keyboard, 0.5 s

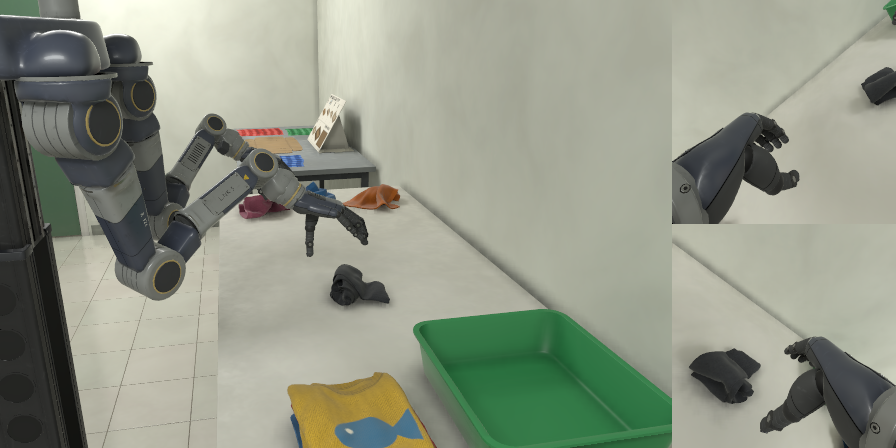R -5 426 1172, 24 97 1, 97 -24 9, 96, tips 15 -12 123, 21 106 124, 4 106 125, -13 107 121, -27 101 104. L -166 395 1509, 26 97 3, -96 26 -12, 44, tips 15 -17 124, 21 -76 125, 4 -76 126, -12 -77 121, -27 -79 110. Base. Camera 1377, 0 31 95, 100 1 0

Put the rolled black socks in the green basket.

R> d13 f32 w62 i1 e6 l2
